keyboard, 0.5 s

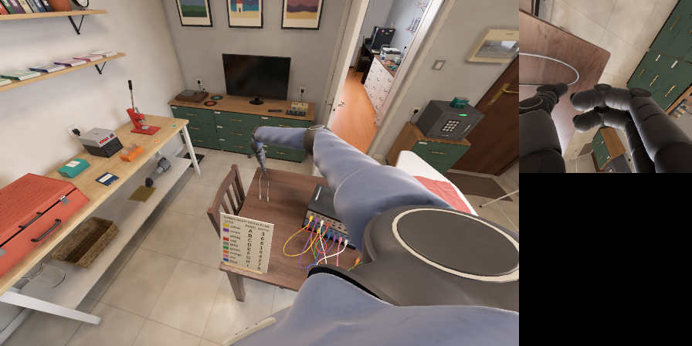R 23 884 1051, 16 87 46, -16 -44 88, 28, tips 0 -76 176, 15 -25 119, -15 -25 119. Base. Camera 1738, 0 69 72, 100 0 0

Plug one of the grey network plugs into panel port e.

> d1 f28 w2 x1
